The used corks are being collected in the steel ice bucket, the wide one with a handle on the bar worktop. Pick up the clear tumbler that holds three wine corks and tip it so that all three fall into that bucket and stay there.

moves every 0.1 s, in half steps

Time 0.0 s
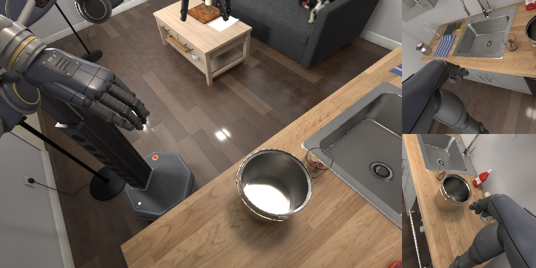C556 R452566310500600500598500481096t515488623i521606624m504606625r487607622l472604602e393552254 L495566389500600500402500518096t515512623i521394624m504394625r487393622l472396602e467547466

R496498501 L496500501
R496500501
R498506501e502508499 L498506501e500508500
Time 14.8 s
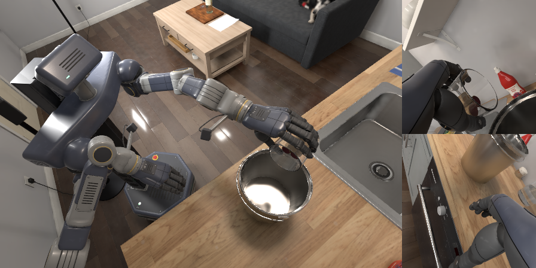C556 R452655310500600500598500481096t515488623i521606624m504606625r487607622l472604602e394641254 L542609306563570466449570550069t516493625i520410626m504409625r487410621l472409608e467629400

L490506495530506478500
L488506496531506480500
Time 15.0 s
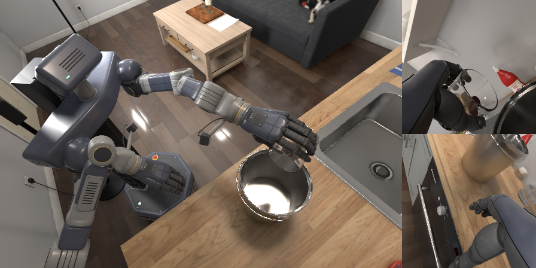C556 R452655310500600500598500481096t515488623i521606624m504606625r487607622l472604602e394641254 L541610305568568473456568559069t516493625i521410626m504409625r487410621l472409608e467629399

L487506494529504480500
L490506495528504478500
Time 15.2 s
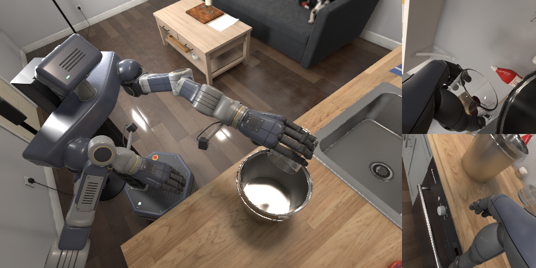C556 R452655310500600500598500481096t515488623i521606624m504606625r487607622l472604602e394641254 L541611304573565479462564567069t516493625i521410626m504409625r487410621l472409608e466628398

L490506497528506478500
L490506497528506478500e497494497
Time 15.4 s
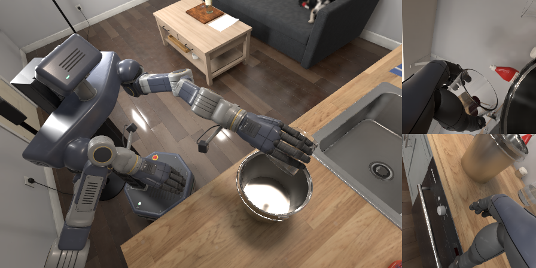C556 R452655310500600500598500481096t515488623i521606624m504606625r487607622l472604602e394641254 L540612304577561485468559574069t516493625i521410626m504409625r487410621l472409608e466629397

L490504497528506478500
L491500499529504480500
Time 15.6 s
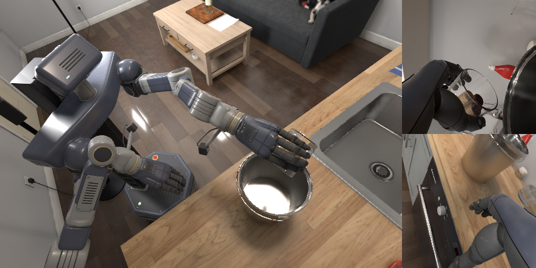C556 R452655310500600500598500481096t515488623i521606624m504606625r487607622l472604602e394641254 L540612303582556490474552581069t516493625i521409626m504409625r487410621l472409608e466628397

L494500500529504480500
L494500502525504482500
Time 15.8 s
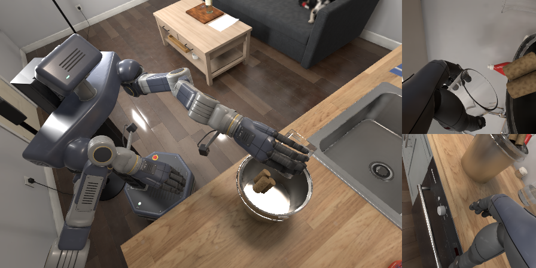C556 R452655310500600500598500481096t515488623i521606624m504606625r487607622l472604602e394641254 L540612303586551494479545587069t516493625i521409626m504409625r487410621l472409608e465627396

L497500503520504484500
L497498503512502491500
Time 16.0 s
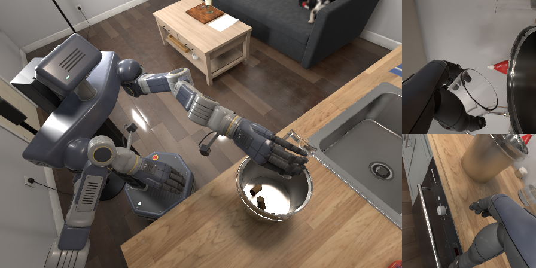C556 R452655310500600500598500481096t515488623i521606624m504606625r487607622l472604602e394641254 L540612303588547496483540590069t516493625i521409626m504409625r487410621l472409608e465627396

hold
hold
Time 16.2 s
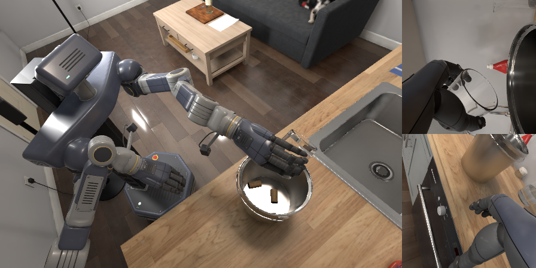C556 R452655310500600500598500481096t515488623i521606624m504606625r487607622l472604602e394641254 L540612303588547497482539590069t516493625i521409626m504409625r487410621l472409608e465627396

hold
hold
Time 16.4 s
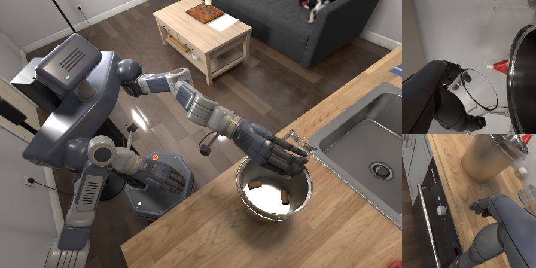C556 R452655310500600500598500481096t515488623i521606624m504606625r487607622l472604602e394641254 L540612303588547497482539590069t516493625i521409626m504409625r487410621l472409608e465627396

hold
hold
L497498503
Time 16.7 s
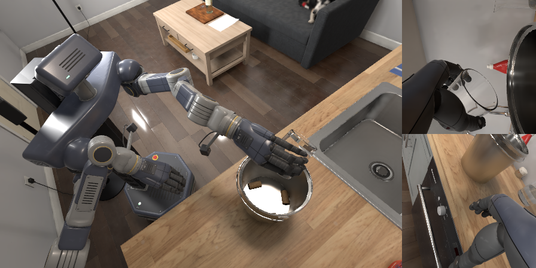C556 R452655310500600500598500481096t515488623i521606624m504606625r487607622l472604602e394641254 L540612303588547497482539590069t516493625i521409626m504409625r487410621l472409608e465627396

Le500510494
Le500522489
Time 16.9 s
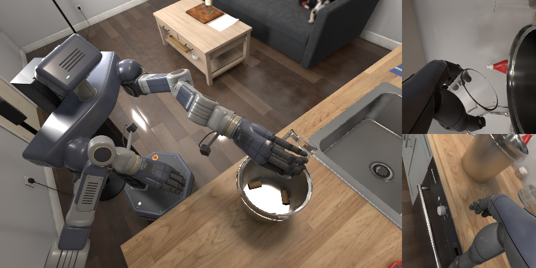C556 R452655310500600500598500481096t515488623i521606624m504606625r487607622l472604602e394641254 L540612303588547497482539590069t516493625i521409626m504409625r487410621l472409608e465628396

Le500528483
Le497532482
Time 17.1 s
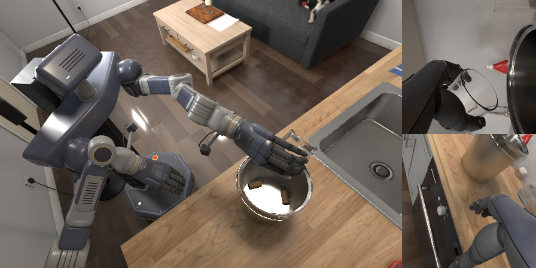C556 R452655310500600500598500481096t515488623i521606624m504606625r487607622l472604602e394641254 L540612303588547497482539590069t516493625i521409626m504409625r487410621l472409608e465631394

Le496528478
Le494524479
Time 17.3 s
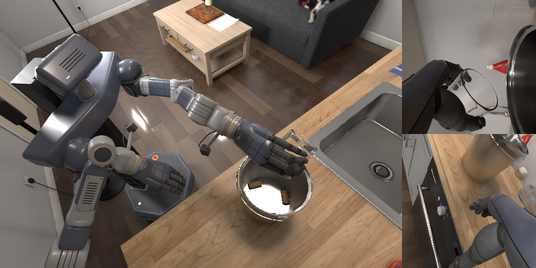C556 R452655310500600500598500481096t515488623i521606624m504606625r487607622l472604602e394641254 L540612303588547497482539590069t516493625i521409626m504409625r487410621l472409608e465634392

Le491526478
Le490526478
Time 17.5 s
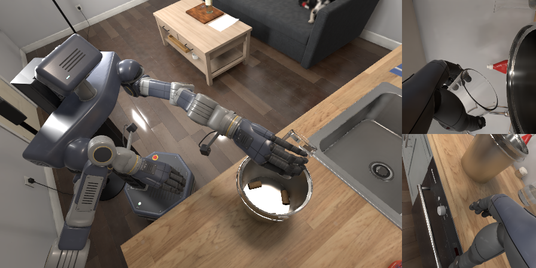C556 R452655310500600500598500481096t515488623i521606624m504606625r487607622l472604602e394641254 L540612303588547497482539590069t516493625i521409626m504409625r487410621l472409608e464637390

Le489520476
Le486518475
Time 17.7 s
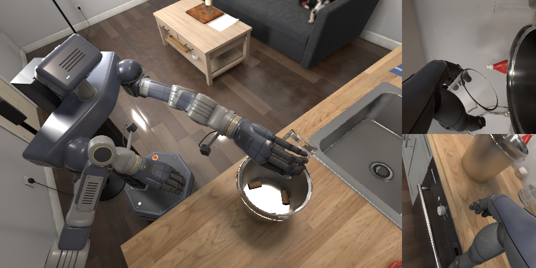C556 R452655310500600500598500481096t515488623i521606624m504606625r487607622l472604602e394641254 L540612303588547497482539590069t516493625i521409626m504409625r487410621l472409608e463640388

Le485518478
L498496505493498505500
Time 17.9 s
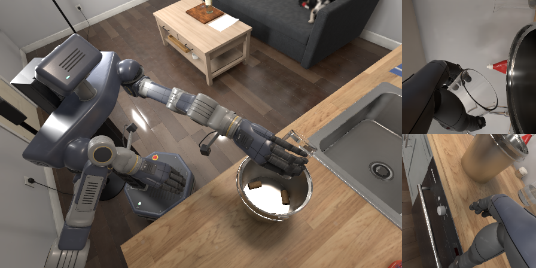C556 R452655310500600500598500481096t515488623i521606624m504606625r487607622l472604602e394641254 L540612303588548496482540590069t516493625i521409626m504409625r487410621l472409608e462642385

L498494505483496511500i499511501r501503500
L500492506477494517500
